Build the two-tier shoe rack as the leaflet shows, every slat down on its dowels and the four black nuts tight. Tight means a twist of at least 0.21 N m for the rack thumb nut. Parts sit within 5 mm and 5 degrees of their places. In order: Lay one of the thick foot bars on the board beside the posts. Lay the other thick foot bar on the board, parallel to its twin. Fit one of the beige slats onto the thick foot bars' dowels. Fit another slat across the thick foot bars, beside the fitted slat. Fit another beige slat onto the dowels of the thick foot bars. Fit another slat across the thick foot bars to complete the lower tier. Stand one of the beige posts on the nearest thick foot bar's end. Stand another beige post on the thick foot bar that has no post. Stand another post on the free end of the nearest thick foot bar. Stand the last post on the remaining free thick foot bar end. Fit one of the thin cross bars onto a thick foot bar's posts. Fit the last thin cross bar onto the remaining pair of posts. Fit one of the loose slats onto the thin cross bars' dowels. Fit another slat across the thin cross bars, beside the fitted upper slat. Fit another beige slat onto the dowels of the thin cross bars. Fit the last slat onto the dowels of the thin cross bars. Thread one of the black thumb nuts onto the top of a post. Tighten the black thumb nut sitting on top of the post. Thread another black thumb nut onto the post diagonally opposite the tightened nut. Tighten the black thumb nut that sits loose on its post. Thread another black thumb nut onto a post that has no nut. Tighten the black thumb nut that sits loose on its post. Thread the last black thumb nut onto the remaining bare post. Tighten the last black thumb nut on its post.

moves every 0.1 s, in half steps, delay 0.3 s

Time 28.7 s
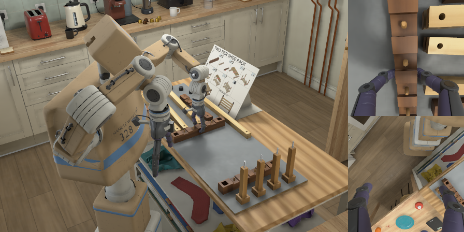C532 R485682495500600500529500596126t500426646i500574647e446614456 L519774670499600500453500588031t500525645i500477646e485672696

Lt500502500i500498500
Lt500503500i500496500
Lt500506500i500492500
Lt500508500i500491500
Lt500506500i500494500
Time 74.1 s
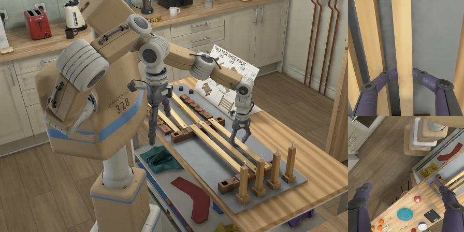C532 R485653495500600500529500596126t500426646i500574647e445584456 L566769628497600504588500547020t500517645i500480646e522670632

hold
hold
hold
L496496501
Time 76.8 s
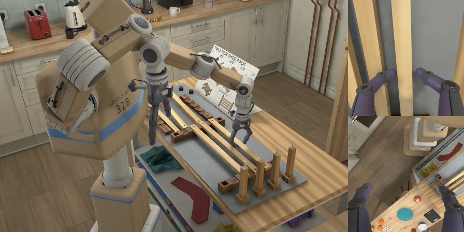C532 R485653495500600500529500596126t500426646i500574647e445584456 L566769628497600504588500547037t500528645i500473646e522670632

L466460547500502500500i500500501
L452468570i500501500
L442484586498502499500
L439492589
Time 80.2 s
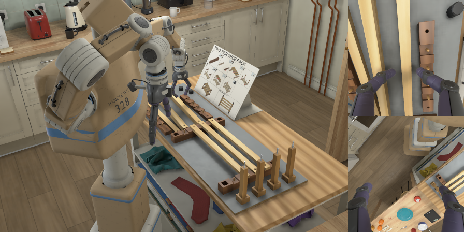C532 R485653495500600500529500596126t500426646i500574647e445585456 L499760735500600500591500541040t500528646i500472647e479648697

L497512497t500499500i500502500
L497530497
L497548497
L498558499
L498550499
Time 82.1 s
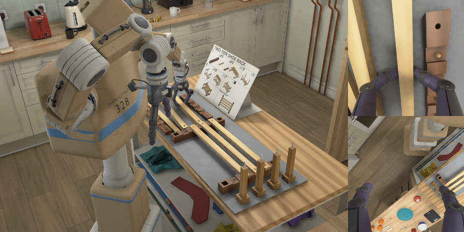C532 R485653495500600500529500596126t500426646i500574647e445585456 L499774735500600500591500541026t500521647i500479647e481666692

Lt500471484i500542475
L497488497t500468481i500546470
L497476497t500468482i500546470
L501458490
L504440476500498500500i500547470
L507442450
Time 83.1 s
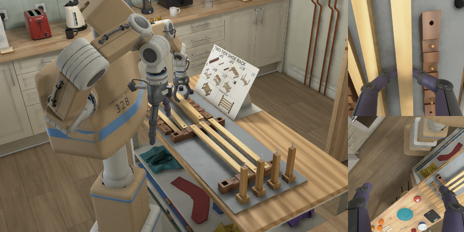C532 R485653495500600500529500596126t500426646i500574647e445585456 L500765730500600501591500542020t500517645i500480646e480650697

L522496389
L523496387
L523496387500498500500
L522498389
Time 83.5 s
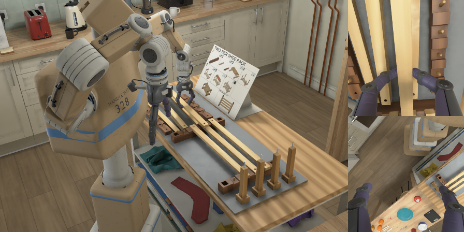C532 R485653495500600500529500596126t500426646i500574647e445585456 L505763708500600501590499543020t500517645i500480646e479643698

L521496391
L522496389497498501500
L523496387e545538474
L522498389e552542465
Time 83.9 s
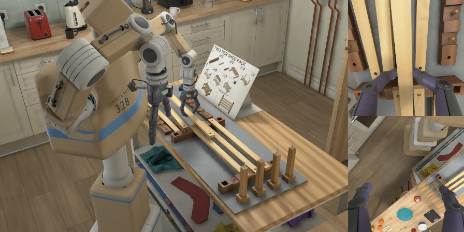C532 R485653495500600500529500596126t500426646i500574647e445585456 L510762685500600501590499544020t500517645i500480646e482646697

L525496388
L520498388500498500500
L523496387
L521496391500498500500
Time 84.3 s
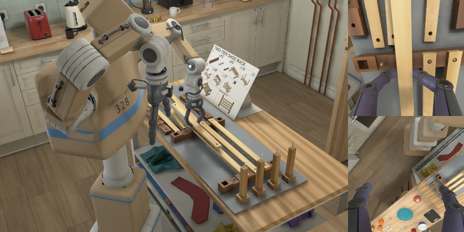C532 R485653495500600500529500596126t500426646i500574647e445585456 L516762662500600500590500544020t500517645i500480646e490654692

L521496393
L521498393
L521498397502498501500
L516502412
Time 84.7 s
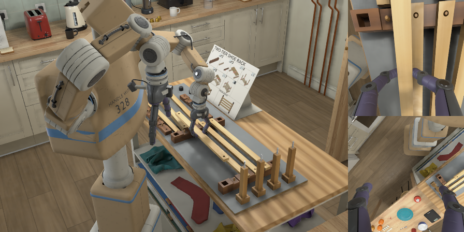C532 R485653495500600500529500596126t500426646i500574647e445585456 L521762639500600500589500546020t500517645i500480646e501664681

L511506438
L503506467
L498502487
hold
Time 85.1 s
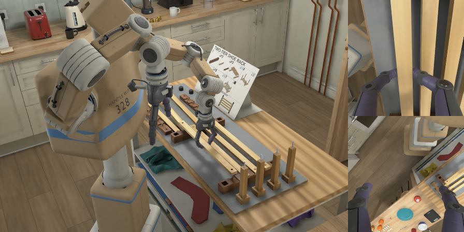C532 R485653495500600500529500596126t500426646i500574647e445584456 L526763618500600500588500547020t500517645i500480646e512671664

hold
Lt500470484i500547469
hold
hold
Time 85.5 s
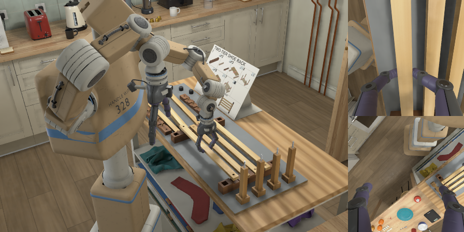C532 R485653495500600500529500596126t500426646i500574647e445584456 L526764614500600500588500547020t500517645i500480646e513673660

L502500501
L503504503
L501506503
L500504500
L498504499
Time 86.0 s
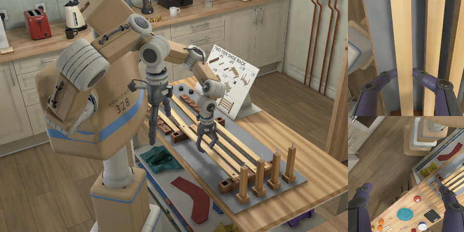C532 R485653495500600500529500596126t500426646i500574647e445585456 L527765614500600500589500547020t500517645i500480646e513673660

L496504499
L496504499
L498504499
L496504499
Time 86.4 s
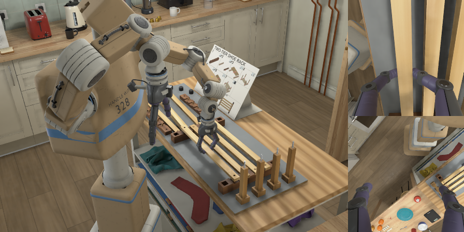C532 R485653495500600500529500596126t500426646i500574647e445585456 L527766614500600500589500547020t500517645i500480646e513674660

L492502497
L494500498
L498498499
L501498503
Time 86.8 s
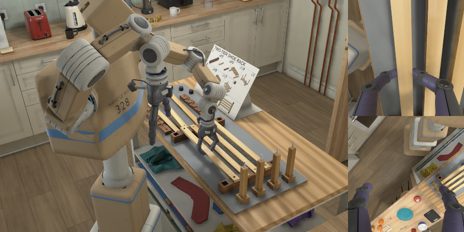C532 R485653495500600500529500596126t500426646i500574647e445585456 L527768614500600500588500547020t500517645i500480646e513674659

L505498504
hold
L500500500
L494500498
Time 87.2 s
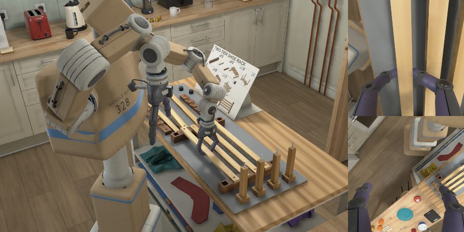C532 R485653495500600500529500596126t500426646i500574647e445585456 L527769614500600500589500547020t500517645i500480646e513675659

L492500497
L492500497
L496500499
L498502499
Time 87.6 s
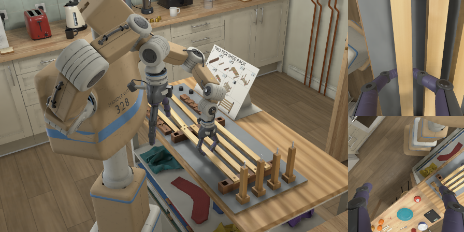C532 R485653495500600500529500596126t500426646i500574647e445585456 L527769614500600500588500547020t500517645i500480646e513675659

L498504499
hold
hold
L498496499
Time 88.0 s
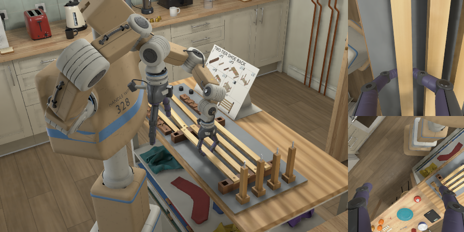C532 R485653495500600500529500596126t500426646i500574647e445584456 L527770614500600500588500547020t500517645i500480646e512675659

hold
L498498499
hold
hold
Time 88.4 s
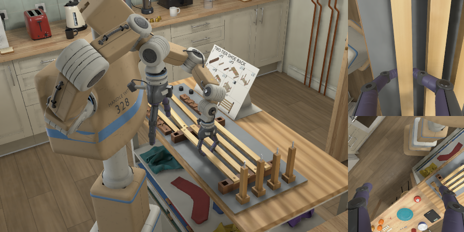C532 R485653495500600500529500596126t500426646i500574647e445585456 L527770614499600500589500547020t500518645i500480646e512675659

L498496499
hold
hold
hold
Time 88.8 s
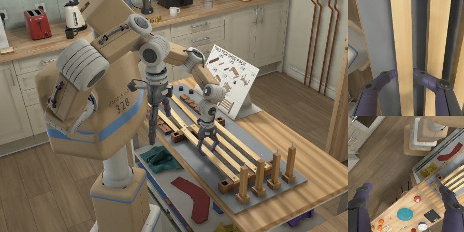C532 R485653495500600500529500596126t500426646i500574647e445585456 L527770614500600500588500547020t500518645i500480646e512675659

Lt500479491i500533483
Lt500495498i500509497
Lt500501500i500499500
Lt500503500i500497500
Lt500506500i500494500
Lt500509500i500493500
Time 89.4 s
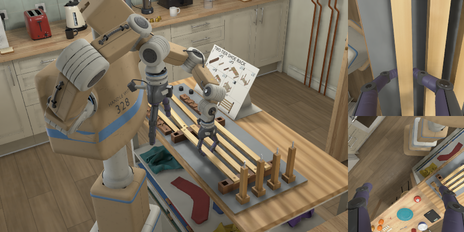C532 R485653495500600500529500596126t500426646i500574647e445585456 L527770614500600500588500547022t500518646i500480646e512675659

hold
Lt500504500i500497500
L496494501
L497484501
